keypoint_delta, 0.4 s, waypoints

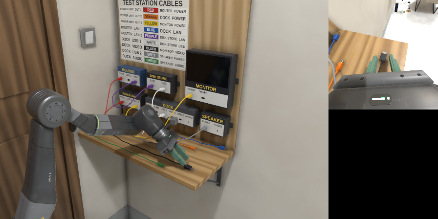R 79 588 943, 67 71 -22, -31 0 -95, 34. Base. Camera 1426, 0 37 93, 100 0 0

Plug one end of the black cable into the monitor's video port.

R512521496499499501500499501 B500500500
